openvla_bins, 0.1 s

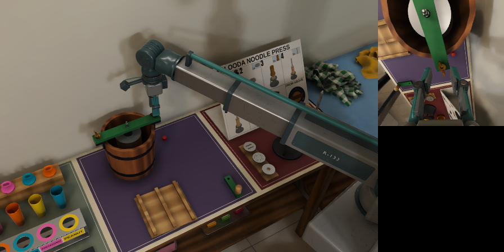R -121 -64 1405, -1 68 73, -28 -70 65, 36. Base. Camera 1234, 1 -68 -73

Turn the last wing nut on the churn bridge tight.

128 131 132 128 130 130 96 128 128 128
